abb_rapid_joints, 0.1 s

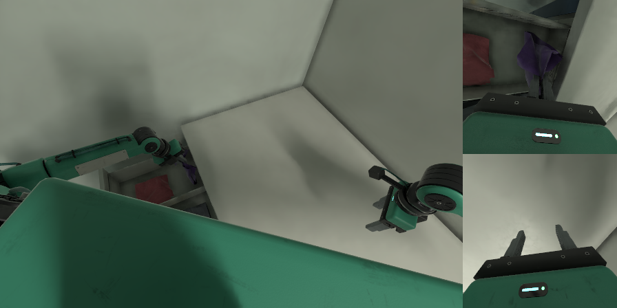R joints 66 80 -88 137 70 -78 -9, 358 -341 936, 1 0 -100, 93 -37 1, 66. L joints 13 62 -43 111 60 -54 74, 470 319 783, 24 -31 -92, 56 -73 39, 5. Torso joints 703. Base. Head 14 57. Camera 121 17 1481, 52 13 -84, 24 -97 0
T_ROB_R: MoveAbsJ [65.9,79.9,-88.5,137.0,70.1,-77.9,-8.9], vmax, fine, tool0;
T_ROB_R: g_MoveTo 65.7;
T_ROB_L: MoveAbsJ [13.2,61.8,-43.0,110.9,59.7,-54.4,74.4], vmax, fine, tool0;
T_ROB_L: g_MoveTo 5.2;
Set_torso [703.4];
Set_base [0.0,0.0,0.0];
Set_head [14.2,57.2];

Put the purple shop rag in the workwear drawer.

T_ROB_L: MoveAbsJ [12.9,60.5,-43.1,109.4,59.4,-52.5,73.5], vmax, fine, tool0;
T_ROB_L: g_MoveTo 4.2;
